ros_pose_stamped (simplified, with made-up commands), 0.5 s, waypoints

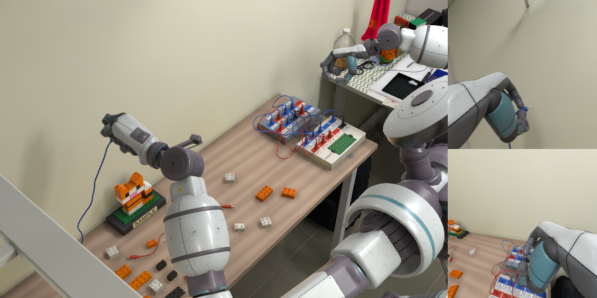R 636 -397 271, -1 57 -82, 100 1 0, 7, tips 25 39 133, 26 77 135, 9 54 93. L 733 522 555, 77 6 -63, -61 -21 -77, 0, tips 25 -44 134, 27 -69 136, 9 -56 78. Camera -244 1157 1560, 50 -54 -68, -74 -67 -1
right_pose: {position: {x: 0.6361, y: -0.3970, z: 0.2709}, orientation: {x: -0.672, y: -0.678, z: -0.210, w: 0.213}}
right_gripper: {position: 0.0068}
right_thumb: {thumb_x: 0.0245, thumb_y: 0.0387, thumb_z: 0.1329}
right_index: {index_x: 0.0264, index_y: 0.0775, index_z: 0.1354}
right_middle: {middle_x: 0.0086, middle_y: 0.0543, middle_z: 0.0930}
left_pose: {position: {x: 0.7331, y: 0.5220, z: 0.5550}, orientation: {x: -0.710, y: 0.557, z: -0.318, w: 0.290}}
left_gripper: {position: 0.0000}
left_thumb: {thumb_x: 0.0254, thumb_y: -0.0440, thumb_z: 0.1336}
left_index: {index_x: 0.0273, index_y: -0.0688, index_z: 0.1358}
left_middle: {middle_x: 0.0090, middle_y: -0.0560, middle_z: 0.0784}

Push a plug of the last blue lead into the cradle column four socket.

right_pose: {position: {x: 0.6363, y: -0.3971, z: 0.2716}, orientation: {x: -0.671, y: -0.678, z: -0.211, w: 0.213}}
right_gripper: {position: 0.0070}
right_thumb: {thumb_x: 0.0245, thumb_y: 0.0379, thumb_z: 0.1333}
right_index: {index_x: 0.0264, index_y: 0.0773, index_z: 0.1355}
right_middle: {middle_x: 0.0086, middle_y: 0.0544, middle_z: 0.0932}
left_pose: {position: {x: 0.7179, y: 0.3980, z: 0.5531}, orientation: {x: -0.663, y: 0.613, z: -0.310, w: 0.298}}
left_gripper: {position: 0.0001}
left_thumb: {thumb_x: 0.0255, thumb_y: -0.0479, thumb_z: 0.1317}
left_index: {index_x: 0.0283, index_y: -0.0638, index_z: 0.1328}
left_middle: {middle_x: 0.0090, middle_y: -0.0555, middle_z: 0.0781}
